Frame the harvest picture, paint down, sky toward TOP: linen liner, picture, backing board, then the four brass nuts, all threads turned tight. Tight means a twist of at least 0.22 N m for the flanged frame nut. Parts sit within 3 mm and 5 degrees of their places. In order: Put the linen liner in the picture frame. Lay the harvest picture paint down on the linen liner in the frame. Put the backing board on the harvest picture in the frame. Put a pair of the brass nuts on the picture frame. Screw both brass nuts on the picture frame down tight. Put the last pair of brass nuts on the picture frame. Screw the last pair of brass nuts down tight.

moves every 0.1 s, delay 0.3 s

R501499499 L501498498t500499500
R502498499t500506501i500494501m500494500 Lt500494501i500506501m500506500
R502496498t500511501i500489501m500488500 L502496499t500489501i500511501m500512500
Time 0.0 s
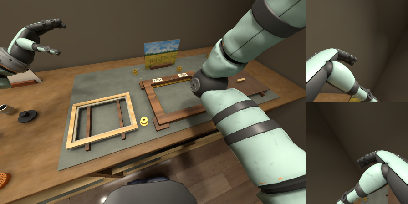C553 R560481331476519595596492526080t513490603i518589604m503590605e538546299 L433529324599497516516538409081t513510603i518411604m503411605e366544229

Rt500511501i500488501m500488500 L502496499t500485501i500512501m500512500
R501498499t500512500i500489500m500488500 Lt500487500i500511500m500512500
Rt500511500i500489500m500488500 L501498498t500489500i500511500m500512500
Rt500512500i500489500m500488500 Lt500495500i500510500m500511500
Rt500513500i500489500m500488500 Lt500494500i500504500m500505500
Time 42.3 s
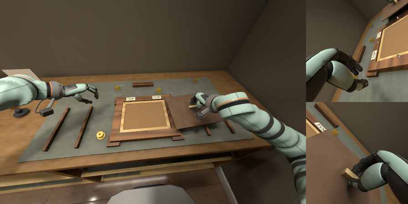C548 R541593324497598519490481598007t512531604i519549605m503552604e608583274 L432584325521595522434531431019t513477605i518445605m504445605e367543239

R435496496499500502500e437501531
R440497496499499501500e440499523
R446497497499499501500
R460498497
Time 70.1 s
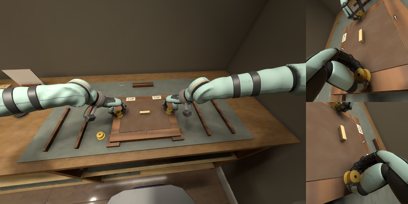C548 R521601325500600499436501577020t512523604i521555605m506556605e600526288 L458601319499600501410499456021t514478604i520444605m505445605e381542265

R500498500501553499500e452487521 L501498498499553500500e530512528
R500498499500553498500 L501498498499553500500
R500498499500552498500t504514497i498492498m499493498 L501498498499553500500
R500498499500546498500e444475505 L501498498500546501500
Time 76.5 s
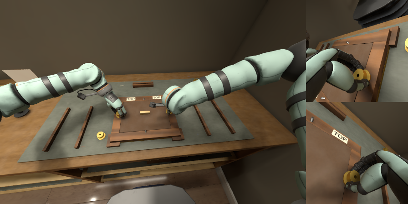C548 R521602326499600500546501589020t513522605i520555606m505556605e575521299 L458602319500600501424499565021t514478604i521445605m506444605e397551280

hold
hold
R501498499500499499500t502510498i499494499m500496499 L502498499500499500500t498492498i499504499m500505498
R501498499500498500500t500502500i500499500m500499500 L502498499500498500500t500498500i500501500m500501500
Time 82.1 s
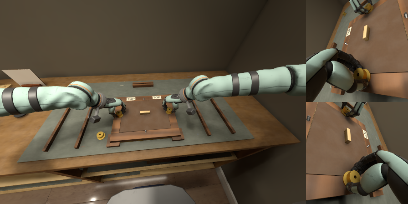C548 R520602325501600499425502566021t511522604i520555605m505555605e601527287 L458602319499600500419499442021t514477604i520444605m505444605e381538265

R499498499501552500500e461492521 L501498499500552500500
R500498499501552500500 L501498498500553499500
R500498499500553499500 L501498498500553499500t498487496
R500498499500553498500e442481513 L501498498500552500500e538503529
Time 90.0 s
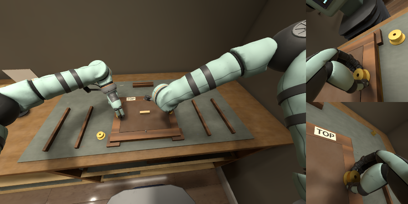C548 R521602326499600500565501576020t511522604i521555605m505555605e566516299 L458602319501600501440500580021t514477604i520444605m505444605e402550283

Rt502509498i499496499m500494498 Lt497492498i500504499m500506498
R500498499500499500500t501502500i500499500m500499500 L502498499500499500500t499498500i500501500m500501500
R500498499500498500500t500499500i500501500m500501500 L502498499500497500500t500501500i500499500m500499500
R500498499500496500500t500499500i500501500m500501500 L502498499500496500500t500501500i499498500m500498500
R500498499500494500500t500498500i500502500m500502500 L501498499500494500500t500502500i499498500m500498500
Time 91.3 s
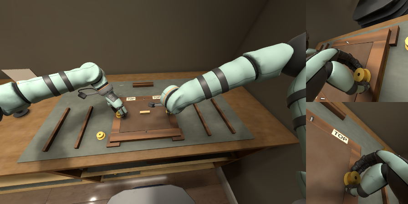C548 R520602325500600499510501599031t511517604i521560605m505561605e586522295 L459602319499600501405499532033t514483605i520439605m505437606e389548273

R501499500500456501500e516498488 L501498499501456499500e494489491
R500499499500461501500e501487494 L501498498500462499500e499481496
R500498500500464500500e497489498 L500499499500464499500
R500498501501466500500e502510502 L499498499500465500500
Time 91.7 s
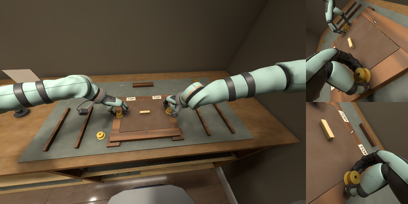C548 R520602325501600499445501584032t512517604i520561605m505562605e598525290 L458602320498600500406499465033t513483605i520438605m505438605e382542267

R499498500501466501500e511533503 L500498499500466500500
R500499499500464500500 L501498500501464500500
R501499498500457500500 L501498500501457500500
R500499498500450501500 L500498500500450500500
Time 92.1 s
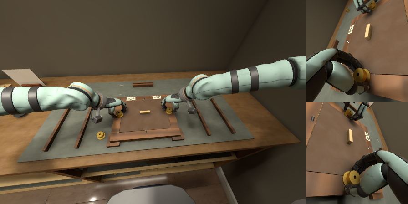C548 R520602326501600500407501537033t512517604i520562605m505562605e601528288 L458602319499600499444499417033t513483605i520438605m505438605e383536267

R499498498499447501500 L500499499500448500500
R499498498499447500500 L500499499500448501500
R499498498500448500500 L500498499500447501500e549479528
R500499498501454500500 L500498499500453501500
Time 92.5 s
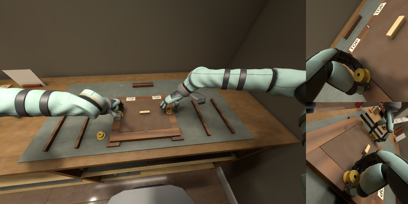C548 R520602326500600500404501470033t512517604i520562605m505562605e596541294 L458602319501600500508500400033t513483605i520438605m505438605e393536277

R500498498501474499500 L500497498500473501500
hold
hold
R500499499500500499500 L499499499500500500500
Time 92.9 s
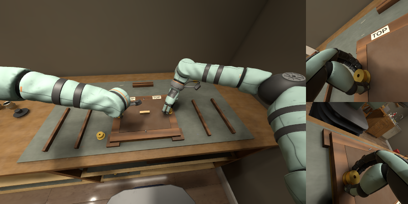C548 R520602325499600500443499418033t512517604i520562605m505562605e585545299 L458602319500600500566500425033t513483605i520438605m505438605e408528284

hold
R500499499 L500499499
Rt500504500i500497500m500497500 Lt500496500i500503500m500503500
R500498498500501500500t500505500i500496500m500496500 L500499498500501500500t500494500i500505500m500504500
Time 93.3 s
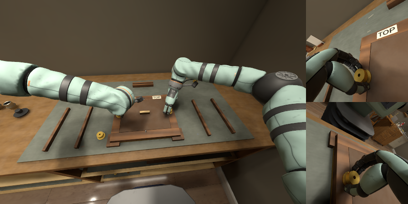C548 R520602326500600500448500414033t512517604i520562605m505562605e583545300 L458602319500600500572500430033t513483605i520438605m505438605e410527285

R500499499500502500500m500496500 L500499499500502500500m500504500
R500499499501504500500t500504500i500496500m500496500 L500498499500504500500t500498500i500505500m500504500
R500499499501506500500t500499500i500496500m500496500 L500498499500506500500t500501499i500505500m500504500
R499498498500509500500i500496500m500496500 L500499499500509500500m500504500
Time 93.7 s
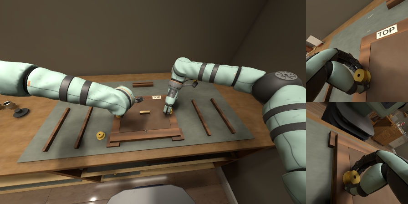C548 R520602325500600500448500415027t512520604i520559605m505559605e584544300 L458602319500600500571500430027t513480605i520442605m505440605e409527285

R499498499500517500500t500501500i500501500m500501500 L500499499500517500500i500499500m500502500
R500498499500533500500t501508499i499499500m500499500 L500499498500533500500t500494499i500502499
R501499499500546500500t501513497i499496499m500497498 L500499498500546499500t500488498i499504499m500502499
R500499498500551501500t502514497i499494499m500495498 L500498498500551499500t501485497i499507498m500505498
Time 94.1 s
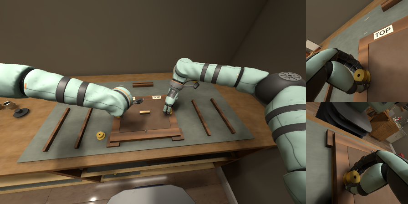C548 R520602325501600500438501422024t512519605i520556605m505556605e588544299 L458602319500600500562500422024t513481604i520445606m505444605e405530283

R500498498500552501500i499493498m500494498 L500498499500552500500
R500499499500553500500 L500499499500552500500i499507498m500506497
R500499499501551500500t505512497e506466489 L499499499500551499500t500488497e479500478
R500498498501546501500 L499499499500547499500m500506498
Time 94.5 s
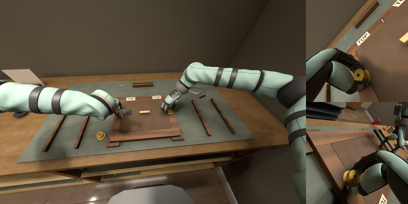C548 R520602326501600500402501479021t510522604i520556605m505556605e601540290 L458602319500600499499499400021t513478604i520445605m505444605e388538272

R500498497500542501500e493478499 L500499499500542499500
R499499497499542501500 L500498500500542499500
R499499498500545500500e487499509 L500498500500544499500
R499498499501548500500 L500498500500547499500
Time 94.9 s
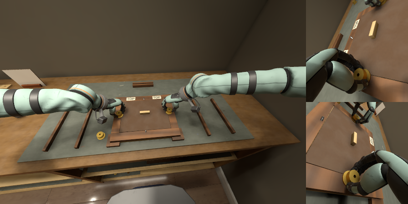C548 R521602326501600500413501549021t511522604i520556605m505555605e602528287 L458602319498600500432499427021t514477604i520444605m505444605e382537266

R498498499501550500500 L500498499500551499500
R498498499501552500500 L501498499499553499500
R498498500501553499500e451486521 L501498499499553500500
R499498500500552499500 L501498499500553500500
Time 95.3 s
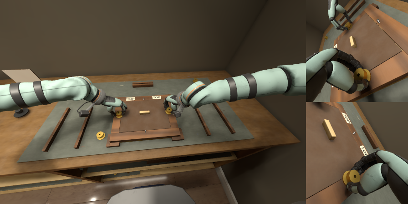C548 R520602326500600499464501593021t511522604i520556605m505555605e594527292 L458602319499600501401499485021t514478604i520445605m505444605e384544270

R499498499500552499500e442480512 L501498499500553500500t498488497
R499498499500542498500e445475504 L501498499500543500500
R499498499501522498500 L501498499500522501500
hold
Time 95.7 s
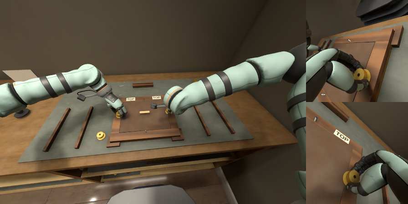C548 R521603326498600499541502591021t511522604i520556605m505555605e573521299 L458603320500600501420499561021t514478604i520445605m505444605e398550281

Rt506513497 Lt498490497i499506498m500505498
Lt497492498i499505499m500503499
Rt503507498i500497499m500497499 Lt498495499i500503499m500502499
R499498500500499499500t500501500i500499500m500499500 L501498499500499500500t500499500i500501500m500501500
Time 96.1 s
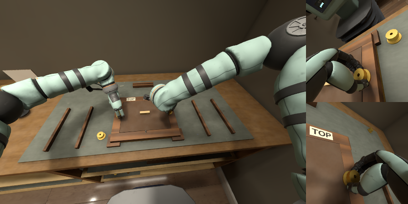C548 R521603326499600500566500576021t511522604i520556605m505555605e565516299 L458603320500600501441499581021t514478604i520445605m505444605e402549284

R499498500500497500500t499499500i500501500m500501500 L501498499500498500500t500501500i500499500m500499500
R500498500500496500500t500498500i500501500m500502500 L501498499500496500500t500501500i500498500m500498500
R500498500500494499500t500498500i500502500m500502500 L501498499500494500500t500502500i500497500m500498500
R500498499500490499500t501497500i500503500m500503500 L500499499500490500500t500502500i500497500m500497500
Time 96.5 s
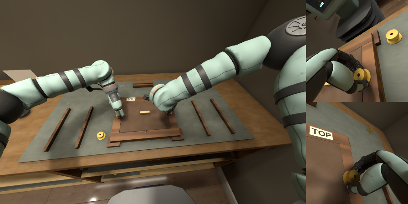C548 R521603326500600500565500576022t511522604i520557605m505556605e565516299 L458603320500600501440499580022t514479604i520444605m505444605e402549284

R500499499500480500500t501496500m500503500 L500499499500480500500t500504500i500496500m500496500
R500499499499464500500t501497500i500502500m500503500 L500499499500464500500t500502500e476498484
R501498499500452500500t501498500i500502500e549517491 L500498498500452500500t499502500
R501498499500448500500m500502500 L501498498500448500500m500499500
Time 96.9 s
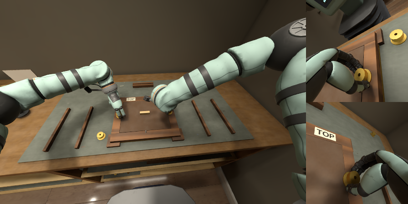C548 R520603326500600500554500584028t510519604i520559605m505559605e571518298 L459603319500600501430499571028t514481604i520441605m505441605e398550281

R501498498500447500500t501500500 L500498499500448499500
R501499498500447501500t501500500e540510482 L499499500500448499500
R501499499500451501500 L500499500501451500500
R501499500500457501500 L501498499501458500500
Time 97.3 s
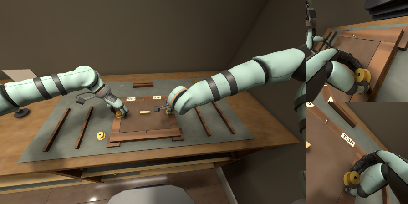C548 R520602326501600499487501599032t511516604i520562605m505562605e592524293 L458602319499600500400498509033t513483604i520439605m505438605e385545271

R501499499500462501500e500488495 L501498498500462499500e500491498
R500499500500465500500e496491499 L500499498500465499500e503491501
R499498502500467500500e503514503 L499499499501466499500
R499498501500467500500e512533503 L500498500501467500500
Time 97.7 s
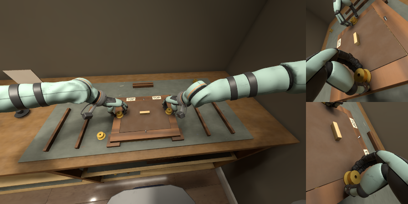C548 R520603326501600499431501572033t512516604i520562605m505562605e599524289 L458603320499600500414499449033t513484604i520438605m505438605e382538267

R501499498500464500500 L501498500500464500500
R501499498500456501500 L501498500500456500500
R500498498500450501500 L500498500500450500500
R499498498500448501500 L500498499500448500500
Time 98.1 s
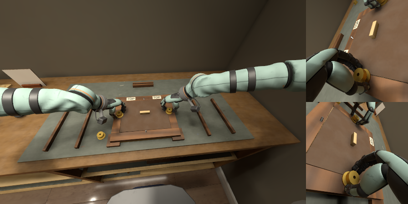C548 R520602326502600500403502523033t512516604i520562605m505562605e601531289 L458602319500600500456500410033t513484604i520438605m505438605e385535269

R499498498500447500500 L500498499500447501500e545484530
R500499498500447500500e462517521 L500499499500447501500
R500498498500456499500 L500498498501456501500
R500499498500477499500 L500498498500476501500
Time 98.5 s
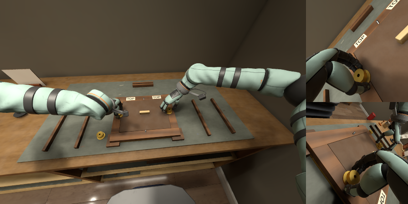C548 R520602326500600500413500450033t512516604i520562605m505562605e592542296 L458602319501600500529499404033t513484604i520438605m505438605e399532280

R499498498501493499500
R499499498
L499499498
hold
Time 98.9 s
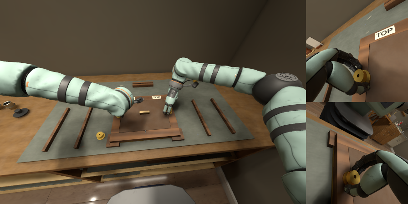C548 R520602325499600500448499414033t512516604i520562605m505562605e584545300 L458602319500600501572500430033t513484604i520438605m505438605e410526284

Rt500501500i500499500m500498500 Lt500498500i500502500m500501500
R500498499500501500500t500505500i500495500m500495500 Lt500495500i500505500m500505500
R500498499500502500500 L499499499500501500500
R500498499500503500500i500495500m500495500 L499499499500503500500t500495500i500505500m500505500
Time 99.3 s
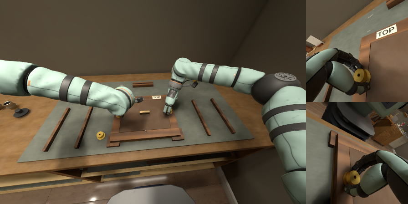C548 R520602325500600500449500414033t512516604i520562605m505562605e584545300 L458602319500600500572500430032t513483604i520439605m505438605e410527285

R499498498500504499500t500504500i500495500m500495500 L500498499500504500500t499500500i499505500m500505500
R499499498500508499500t500499500i499500500m500495500 L500498499500508500500i499505500m500505500
R500499499500513500500t501502500i500499500m500499500 L500499499500513500500t500498500i499501500m500501500
R500499499500526500500t501507498i499498499m500498498 L500499498500526500500t500491498i500502499m500501499
